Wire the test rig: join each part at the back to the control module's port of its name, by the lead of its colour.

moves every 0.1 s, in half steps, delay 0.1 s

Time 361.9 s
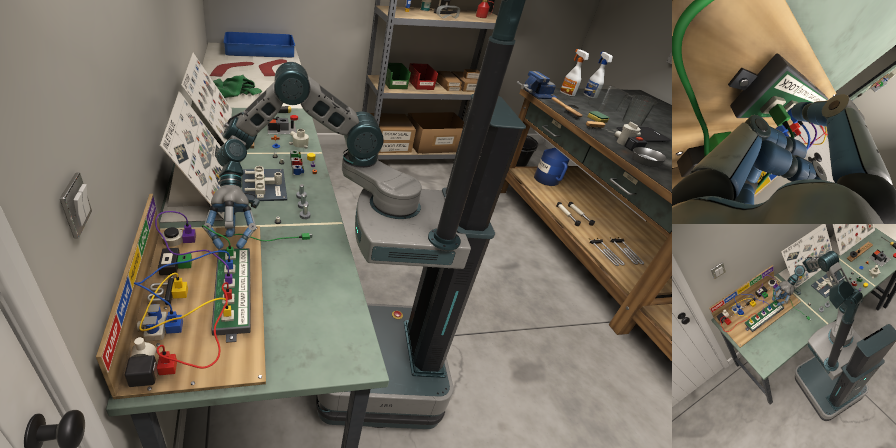C537 R443690477509563423510422438000t500521628i526500657m500481596r474500657e478602548

R502500499507516496500
R503500497514530493500
R503498495518542492500
R506498493521556491500
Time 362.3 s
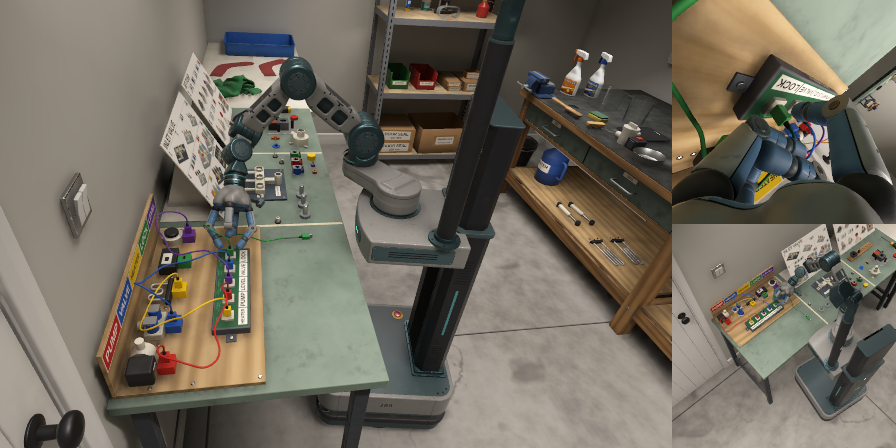C537 R443690477500568426498426432000t500521628i526500657m500481596r474500658e482598547

R506500493521566491500
R506500493518570492500
R506500493516572494500
R506500493513572497500
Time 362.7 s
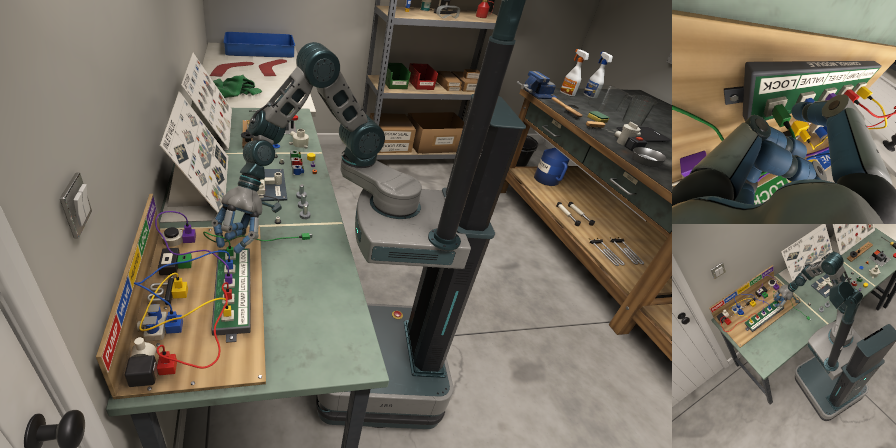C537 R443690476473577443461437433000t500521628i526500657m500481596r474500658e495585539

R506502491510572501500
R504502491505574503500e540488432
R504502491502574507500
R504500491499566510500
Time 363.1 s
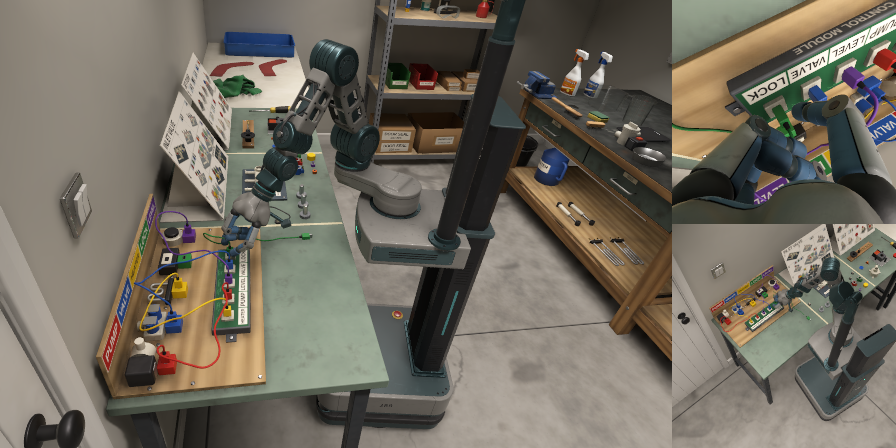C537 R444691475449580467432440459000t500521628i526500657m500481596r474500658e506580527

R502500490499556512500
R502502492499542510500
R501502496498526508500
R500502498499512504500
